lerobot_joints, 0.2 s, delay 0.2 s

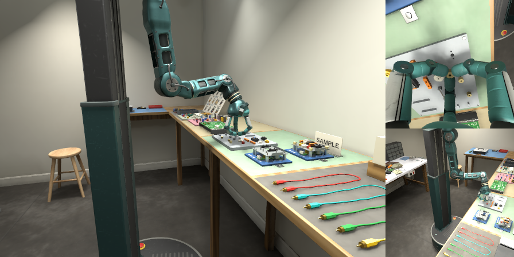R joints -25 0 99 -34 -79 -118, 404 84 41, -1 1 -100, -81 59 1, 8, tips 0 -12 135, 11 6 135, -11 6 135. Torso joints 811. Base. Camera 154 -867 277, 5 98 -20, 100 -6 -2
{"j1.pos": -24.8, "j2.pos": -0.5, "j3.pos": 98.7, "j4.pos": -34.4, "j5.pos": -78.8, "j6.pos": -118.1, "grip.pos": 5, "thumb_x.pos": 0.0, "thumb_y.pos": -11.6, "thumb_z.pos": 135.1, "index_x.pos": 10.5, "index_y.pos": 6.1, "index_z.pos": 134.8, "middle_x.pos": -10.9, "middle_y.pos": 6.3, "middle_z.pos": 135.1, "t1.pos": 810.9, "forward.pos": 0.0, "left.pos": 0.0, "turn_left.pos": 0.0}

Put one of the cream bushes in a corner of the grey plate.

{"j1.pos": -5.0, "j2.pos": -1.0, "j3.pos": 99.2, "j4.pos": -23.4, "j5.pos": -65.2, "j6.pos": -142.8, "grip.pos": 0, "thumb_x.pos": 0.0, "thumb_y.pos": -6.9, "thumb_z.pos": 132.1, "index_x.pos": 4.8, "index_y.pos": 2.8, "index_z.pos": 130.9, "middle_x.pos": -3.4, "middle_y.pos": 2.6, "middle_z.pos": 130.2, "t1.pos": 810.9, "forward.pos": 0.0, "left.pos": 0.0, "turn_left.pos": 0.0}
